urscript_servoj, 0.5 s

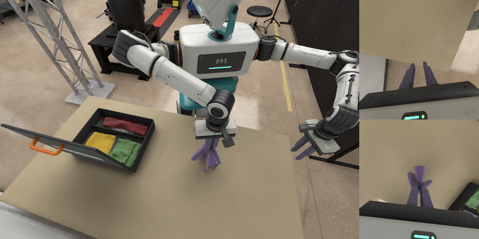R joints 127 20 -123 94 -55 72 59, 464 -95 203, 0 1 -100, -3 -100 -1, 9. L joints 98 55 -99 96 94 -87 -49, 485 303 117, 0 0 -100, -100 -1 0, 28. Torso joints 395. Base. Camera 746 -230 780, -61 4 -79, 10 99 -2
servoj([2.2204, 0.3541, -2.1512, 1.6340, -0.9554, 1.2598, 1.0334]) # right
rq_move(237) # right
servoj([1.7036, 0.9526, -1.7322, 1.6729, 1.6367, -1.5100, -0.8511]) # left
rq_move(199) # left
set_torso([0.395])
set_base([0.000, 0.000, 0.0000])

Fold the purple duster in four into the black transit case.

servoj([2.3140, 0.6466, -2.1976, 1.8303, -1.0334, 1.3319, 1.0824]) # right
rq_move(242) # right
servoj([1.7034, 0.9523, -1.7328, 1.6739, 1.6352, -1.5097, -0.8498]) # left
set_base([0.000, 0.000, 0.0004])
